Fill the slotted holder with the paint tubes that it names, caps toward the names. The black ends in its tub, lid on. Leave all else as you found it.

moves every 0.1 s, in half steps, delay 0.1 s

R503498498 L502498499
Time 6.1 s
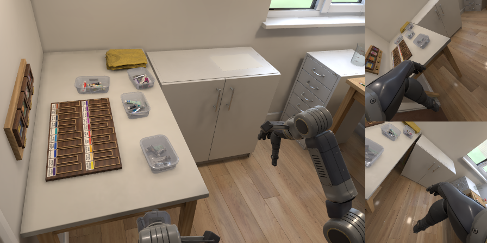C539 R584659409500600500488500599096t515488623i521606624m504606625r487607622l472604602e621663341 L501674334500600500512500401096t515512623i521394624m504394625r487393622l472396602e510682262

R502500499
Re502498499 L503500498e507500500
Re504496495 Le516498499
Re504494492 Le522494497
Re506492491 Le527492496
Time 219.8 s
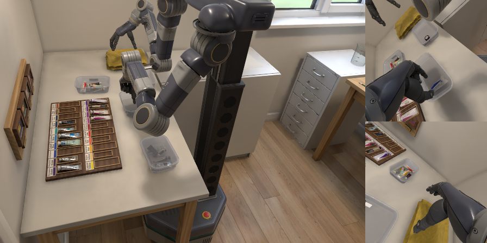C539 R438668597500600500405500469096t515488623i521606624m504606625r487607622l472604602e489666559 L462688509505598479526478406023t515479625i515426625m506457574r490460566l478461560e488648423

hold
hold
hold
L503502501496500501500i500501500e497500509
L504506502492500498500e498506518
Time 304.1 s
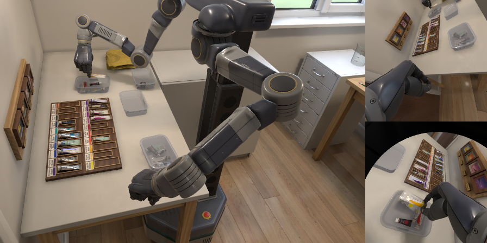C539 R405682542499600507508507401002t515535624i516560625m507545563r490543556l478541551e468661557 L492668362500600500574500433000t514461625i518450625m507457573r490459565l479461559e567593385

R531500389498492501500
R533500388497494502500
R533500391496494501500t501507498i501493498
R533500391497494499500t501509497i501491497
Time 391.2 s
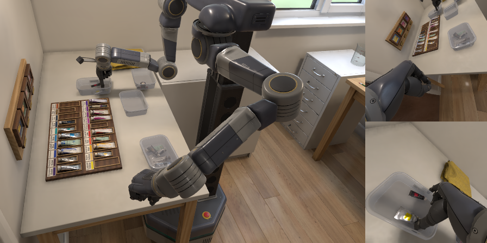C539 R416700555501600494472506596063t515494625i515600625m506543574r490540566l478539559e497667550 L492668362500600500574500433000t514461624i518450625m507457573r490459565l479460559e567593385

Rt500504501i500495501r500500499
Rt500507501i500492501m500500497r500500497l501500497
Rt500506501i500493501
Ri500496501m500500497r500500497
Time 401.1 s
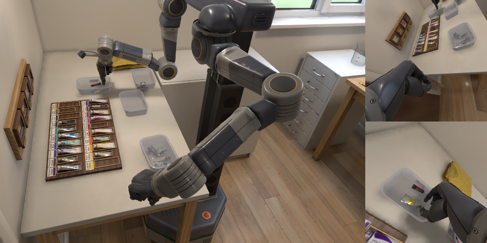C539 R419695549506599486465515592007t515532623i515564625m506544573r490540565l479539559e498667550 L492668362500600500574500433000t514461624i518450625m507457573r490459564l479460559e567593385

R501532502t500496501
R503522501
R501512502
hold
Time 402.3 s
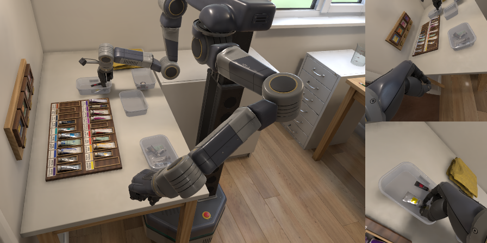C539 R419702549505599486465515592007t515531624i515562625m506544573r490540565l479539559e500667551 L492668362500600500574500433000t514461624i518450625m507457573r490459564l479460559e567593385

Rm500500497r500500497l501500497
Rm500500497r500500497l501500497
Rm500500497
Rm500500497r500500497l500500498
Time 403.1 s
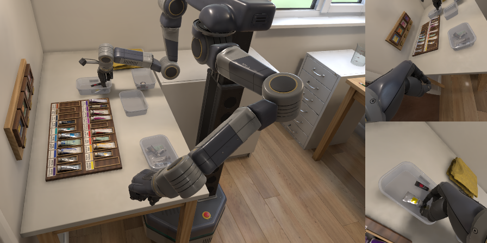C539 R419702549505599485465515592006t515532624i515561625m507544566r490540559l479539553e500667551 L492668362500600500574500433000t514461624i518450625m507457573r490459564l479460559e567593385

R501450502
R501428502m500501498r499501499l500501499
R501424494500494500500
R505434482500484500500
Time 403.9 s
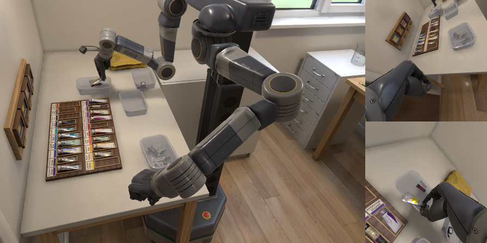C539 R421682537509599489439515578007t515532624i515562625m507545563r490542556l478542551e495667549 L492668362500600500574500433000t514461624i518450625m507457573r490459564l479460559e567593385

R518500398500428500500
R520500397500428500500
R520500397501428502500
R520498397501428502500
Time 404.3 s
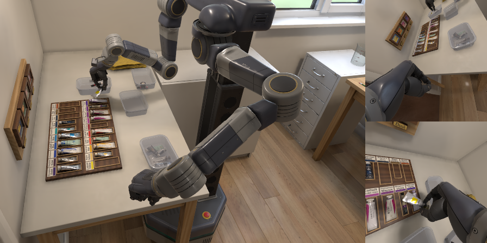C539 R425682517514599496410514541007t515532624i515562625m507545563r490542556l478542551e496667550 L492668362500600500574500433000t514461624i518450625m507457573r490459564l479460559e567593385

R520498397498428501500
R520500397498428501500
R520500397498428501500
R520498397498428501500
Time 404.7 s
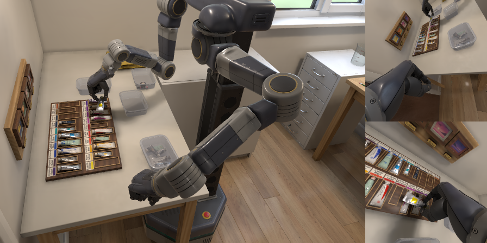C539 R429682494513599504402513487007t515532624i515562625m507545563r490542556l478542551e492667547 L492668362500600500574500433000t514461624i518450625m507457573r490459564l479460559e567593385

R520498397499428503500
R521498399499428503500
R521498399498428501500
R521498399498428501500
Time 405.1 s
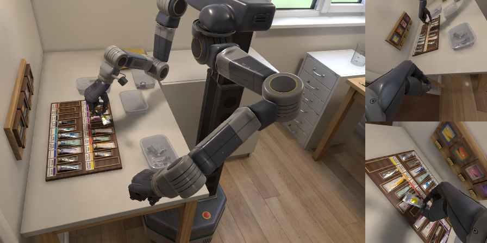C539 R433682471507599511423512438007t515532624i515562625m507545563r490542556l478542551e484665541 L492668362500600500574500433000t514461624i518450625m507457573r490459564l479460559e567593385

R521500399497430502500
R521502399496430501500
R519512400497428499500
R519524400498428501500
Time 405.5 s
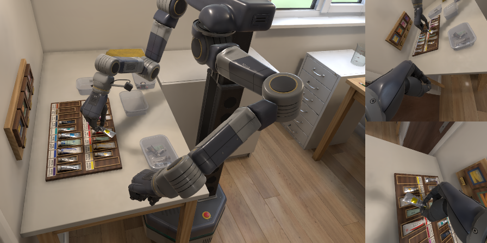C539 R438683445499599512473511404007t515532624i515562625m507545563r490542556l478542551e471658528 L492668362500600500574500433000t514461624i518450625m507457573r490459564l479460559e567593385

R517532407496434501500
R516536417496440501500
R511530442497456499500
R506516469497476499500
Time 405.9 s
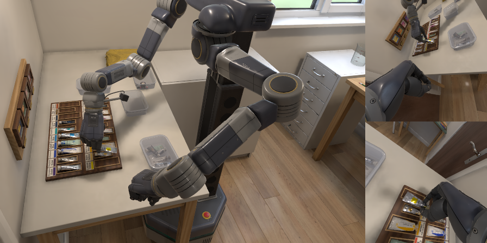C539 R441690425493599509521511403007t515532624i515562625m507545563r490542556l478542551e464649515 L492668362500600500574500433000t514461624i518450625m507457573r490459564l479460559e567593385

R503506491
R503500501497498499500
hold
hold
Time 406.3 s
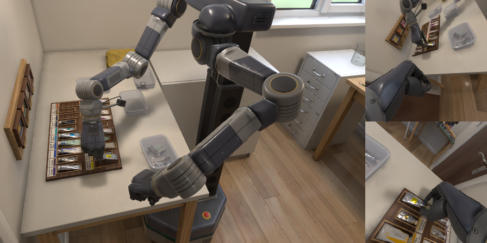C539 R442692422492599508528510404007t515532624i515562625m507545563r490542556l478542551e464648514 L492668362500600500574500433000t514461624i518450625m507457573r490459564l479460559e567592385

hold
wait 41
Lt500498498
Li500497500
Lt500496499i500498500m500500499l500500499
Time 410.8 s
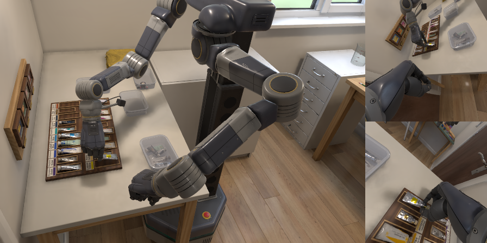C539 R442692422493599508528509404007t515532624i515562625m507545563r490542556l478542551e464648514 L492668362500600500574500433000t514462624i518450625m507457573r490459564l479460559e567593385

R501502502 Lt501495499i501500500m500500498r500500499l500500498
R501508502498498497500 Lm500500497r500500498l500500498
R503518501 Li500499500r500500498l500500498
R501526502
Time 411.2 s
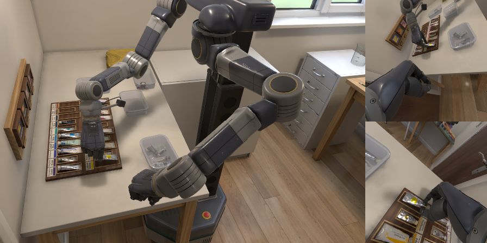C539 R442693422494600507528508404007t515532624i515562625m507545563r490542556l478542551e464648514 L492668362500600500574500433000t514461624i519450625m507457570r490459563l479460557e567593385

R502524503
R502516503
hold
Rt500508498i501493498r500501500
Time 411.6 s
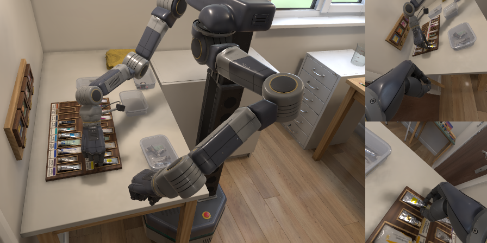C539 R442698422494600507529508405007t515532624i515562625m507545563r490542556l478542551e464648514 L492668362500600500574500433000t514461624i518450625m507457570r490460562l478460556e567593385

Rt500503499i500497499
Rt500499500i500501500r500499500
Rt500498500i500502500r500499500
Rt500497500i500503500
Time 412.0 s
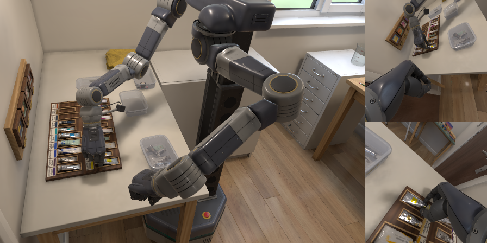C539 R442698422494600507529508405009t515530624i515563625m507545563r490542556l478542551e464648514 L492668362500600500574500433000t514461624i518450625m507457570r490460562l478460556e567593385

Rt500496500i500504500 Lt500496499
Rt500496500m500500502r500499502l500499501
Rm500498507r500499506l501498505 Li500498500
Ri500501500m500498507l500499503 Lt500497498i500498500
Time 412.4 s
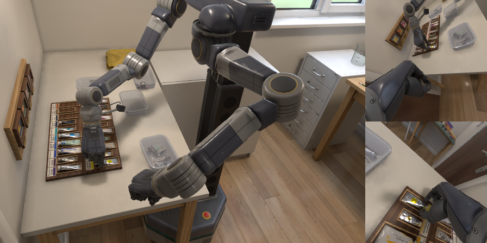C539 R442698422494600507529508404015t515526624i515567625m507544565r490541559l478541553e464648514 L492668362500600500574500433000t514461624i518450625m507457570r490460562l478460556e567593385

Rm500498505l501498503 Li500498500
Rm500499503r500500502l500499504 Li500498500
Rm500500502r500500502 Lt501496499i500499500
Rm499500502r500500502 Lm500500499r500499499
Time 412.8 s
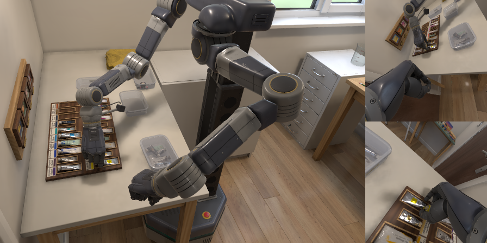C539 R442698422494600507529508404014t515526624i515568625m507542571r490541563l478539557e464648514 L492668362500600500574500433000t514461623i518450625m507457570r490460562l478460556e567593385

Rm499501503r500500503l501500502
R501490502m500501502 Li500498500l501500499
R499478503 Li500498500
R498456511498504501500m500501501 Li500498500
R497436524498512501500 Li500498500
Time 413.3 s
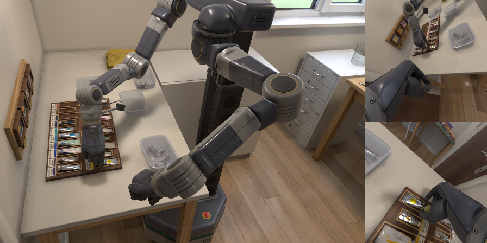C539 R442694422494600507528508404015t515526624i515568625m507543573r490541566l479539560e464649515 L492668362500600500574500433000t514461624i519451625m507457569r490459561l479460555e567593385

R494440552496528501500 Li500498500
R488458583494546502500 Li500498500
R486480604493560504500 Li500498500m500499499
R484494615492568506500 Li500498500
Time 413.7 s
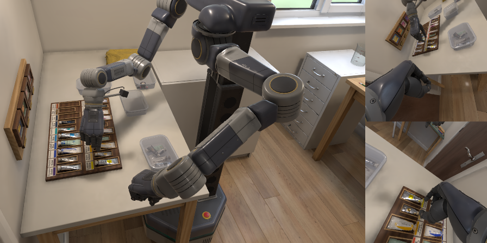C539 R440683435494600504502504400015t515526624i515568625m506544574r490541566l479539560e470658529 L492668362500600500574500433000t514461624i519451625m507457569r490459561l479460555e567593385

R481500619493570507500 Li500498500
R481500619494570509500 Li500498500
R482502616495572511500 Li500498500
R482502616498572511500 Li500498500
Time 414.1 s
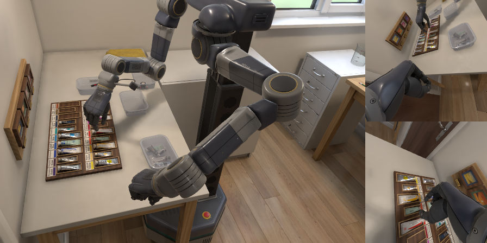C539 R436683457490600502458498409015t515526624i515568625m506544574r490541566l479539560e484666542 L492668362500600500574500433000t514461624i519451625m507456568r490459561l479460555e567593385

R481502619498570511500 Li500498500
R481502619501570512500 Li500498500
R480502617502570511500 Li500498500
R481500614503570512500 Li500498500
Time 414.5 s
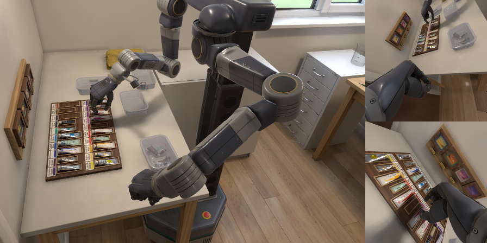C539 R431683486484598507414490449015t515526624i515568625m506544574r490541566l479539560e503667556 L492668362500600500574500433000t514461624i519451625m507456568r490459561l479460555e567593385

R482502616503572512500 Li500498500
R480502617505572511500 Li500498500
R479502616508570509500 Li500498500
R479502616508570509500 Li500498500
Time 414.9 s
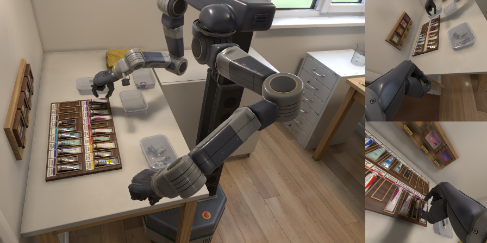C539 R427683511483597518401483499015t515526624i515568625m506544574r490541566l479539560e508666559 L492668362500600500574500433000t514461624i519451625m507456568r490459561l479460555e567593385

R479502616510570508500 Li500498500
R477502617512570507500 Li500498500
R476502615513572505500 Li500498500
R476504615512570504500
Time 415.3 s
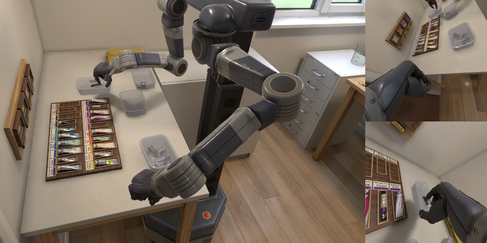C539 R422683536491594532415476548015t515526624i515568625m506544574r490541566l479539560e505667555 L492668362500600500574500433000t514461624i519451625m507456568r490459561l479460555e567593385

R479510608511566502500
R481518597510558500500 Lt500497499
R487518569507542500500
R492514539506522501500 Li500497500
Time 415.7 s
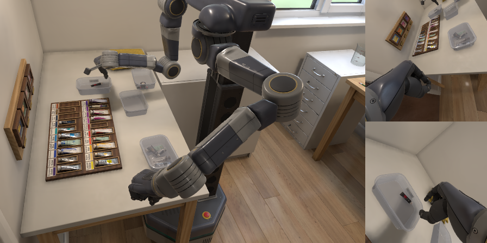C539 R418686558507592540446470579015t515526624i515568625m506544574r490541566l479539560e497667550 L492668362500600500574500433000t514461624i519451625m507456568r490459561l479460555e567593385

R497508517503508501500 Li500497500
R502504506 Li500497500
Li500498500
R501500502500500500500 Li500498500
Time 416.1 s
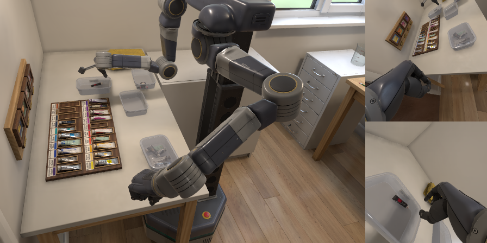C539 R418687562510591541451469582015t515526624i515568625m506544574r490541566l479539560e496667550 L492668362500600500574500433000t514461623i519450625m507456568r490459561l479460555e567593385

Li500498500
Li500498500
Li500498500
Li500498500
Li500498500
Rt509504501i499508501m500500504 Li500498500
Rt536521494i499533498m499504523r500498510l500499503 Li500498500
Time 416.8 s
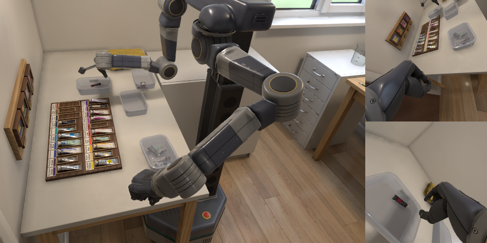C539 R418687561510591541451469582015t515526624i515568625m506544574r490541566l479539560e496667550 L492668362500600500574500433000t514461624i519451625m507456568r490459561l479460555e567593385

Rt550540480i503553488m497541549r497518543l498504524 Li500498500
Rt541555464i509560475m495594534r491567551l490533543 Li500498500
Rt507559456i511540477m499598505r493600521l483577527 Li500498500
Rt489542467i508520484m502563482r496580493l483578500 Lt501496499i500498500
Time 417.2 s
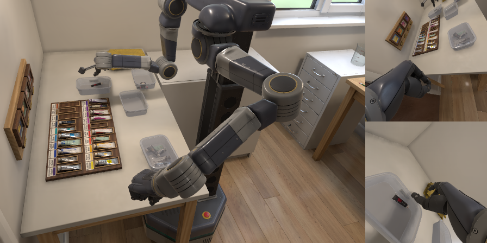C539 R418687561510591541451469582032t571572599i520630610m502609627r485579620l477556597e496667550 L492668362500600500574500433000t514461623i519451625m507456568r490459561l479460555e567593385

Rt491518485i504505495l490541489 Li500498500
Rt495503499i499494507r500510492l498509493 Li500498500
Rt499489508i493469522m499469516r500489507l500497502 Li500498500
Rt491476513i490437527m500419508r503439515l503472512 Li500498500
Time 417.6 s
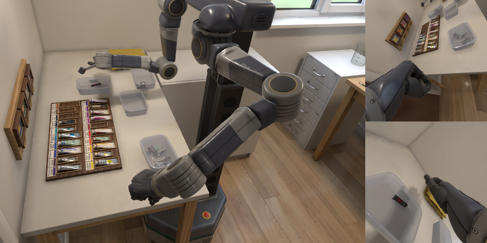C539 R418687561510591541451469582026t560601577i525637605m504646608r483639604l462615593e496667550 L492668362500600500574500433000t514461624i519451625m507456568r490459561l479460555e567593385

Rt480463509i494422516m501405475r506407486l512434499 Li500498500
Rt468456498i499443502m502433454r507422454l515430470 Li500498500
Rt474468494i501473496m501476464r503463450l508456460 Li500498500
Rt483480493i500492498l506488469 Li500498500
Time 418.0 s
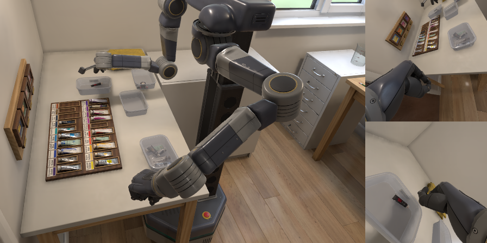C539 R418687561510591541451469582000t533559586i517554626m505545586r489542582l473542581e496667550 L492668362500600500574500433000t514461624i519451625m507456568r490459561l479460555e567593385

Rt492492496m501499494r500500492l503499491 Li500498500
Rt497497498i501494498m501500494r500500497l501500495 Li500498500
R501502502500496500500t498498499i500498499 Li500498500
R498506501500492500500i500499500m500500498 Li500498500
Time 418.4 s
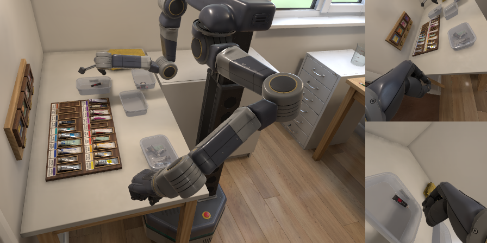C539 R418687561510591541451469582000t522546581i517549625m506544576r490540567l478538562e496667550 L492668362500600500574500433000t514461624i519451625m507456568r490459561l479460555e567593385

R501516502498492501500i500501500 Li500498500
R501526502i500499500 Li500498500
R501538502i500499500 Li500498500
R501546502 Li500498500
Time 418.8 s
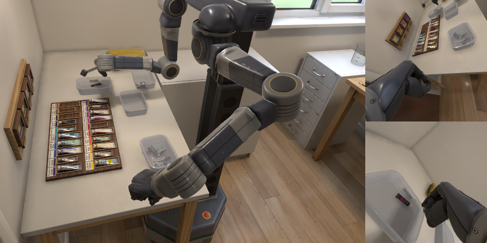C539 R417691561507591541448469579000t521545580i517548624m506544574r490540566l478539560e498667551 L492668362500600500574500433000t514461624i519451625m507456568r490459561l479460555e567593385

R501544502 Li500498500
R501536502500500500500 Li500498500
R501524502 Li500498500
R501512502 Li500498500
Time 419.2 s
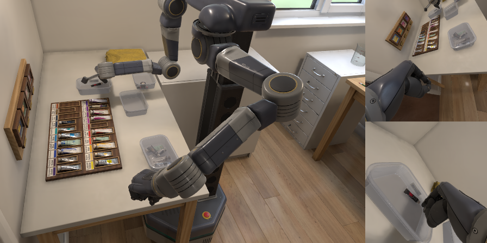C539 R417701561508591541448469579000t521545580i517547624m506544574r490540566l478539560e500667551 L492668362500600500574500433000t514461624i519451625m507456568r490459561l479460555e567593385

R499504503 Li500498500
R496500501 Li500498500
R494498494 Li500498500
R495498489 Li500498500
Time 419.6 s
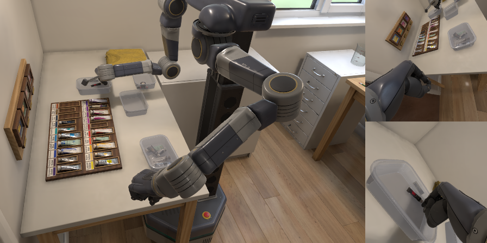C539 R417702561508591541448469579000t521545580i517547624m506544574r490540566l478539560e499667551 L492668362500600500574500433000t514461624i519451625m507456568r490459561l479460555e567593385

R495500486 Li500498500
R495500486 Li500498500
R494500487 Li500498500
R494500487 Li500498500
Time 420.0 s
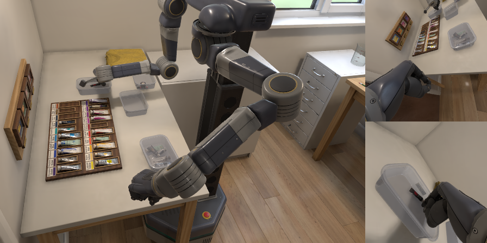C539 R415702558508591541448469579000t521544580i517547624m506544574r490540566l478539560e497667550 L492668362500600500574500433000t514461624i519451625m507456568r490459561l479460555e567593385

R494500487 Li500498500
R492498488
hold
R502500506
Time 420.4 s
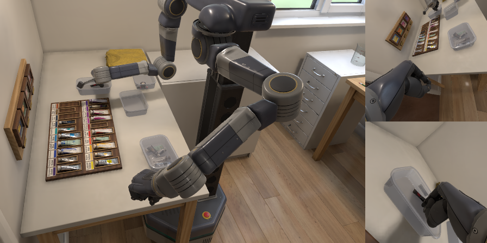C539 R413701555508591541448469579000t521544580i517547624m506544574r490540566l478539560e494667549 L492668362500600500574500433000t514461624i519451625m507456568r490459561l479460555e567593385

R500502517 Lt500497499
R492500524 Li500497500
R486500519 Li500497500
R483500507 Li500497500
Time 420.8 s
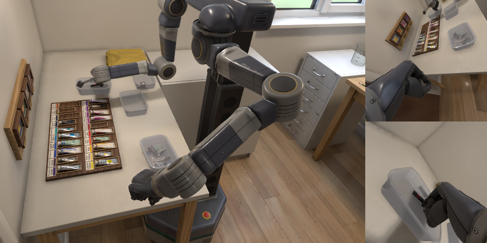C539 R412702558508591541448469579000t521544580i517547624m506544574r490540566l478539560e494667549 L492668362500600500574500433000t514461624i519450625m507456568r490459561l479460555e567593385

R482500498i500501500 Li500498500
R478498493 Li500498500
R486500490i500501500 Li500498500
R495500486 Li500498500
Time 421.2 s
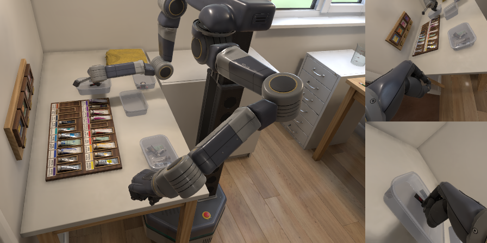C539 R408702557508591541448469579000t521544580i518546624m506544574r490540566l478539560e490667548 L492668362500600500574500433000t514461623i519450625m507456568r490459561l479460555e567593385

R502500484i500502501 Li500498500
R502498482i500502501 Li500498500
R502490489 Li500498500
R503478498 Li500498500
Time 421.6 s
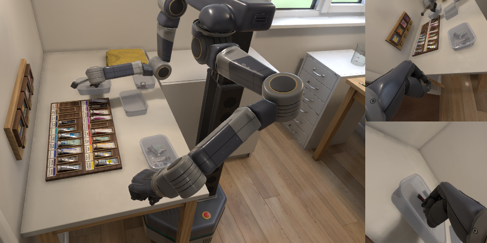C539 R408701553508591541448469579000t521544580i518547624m506544574r490540566l478539560e488667547 L492668362500600500574500433000t514461623i519450625m507456568r490459561l479460555e567593385

R502454503 Li500498500
R502432503 Li500498500
R502438503 Li500498500
R502460503 Li500498500
